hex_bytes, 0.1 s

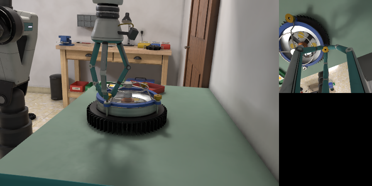R -84 186 611, -1 100 0, -89 0 -46, 18, tips 0 -16 199, 14 8 199, -13 8 199. Base. Camera 294, 1 28 96, 100 -4 0

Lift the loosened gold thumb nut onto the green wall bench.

7FD8057C1800800800FB9800800800800800800800800800800800800
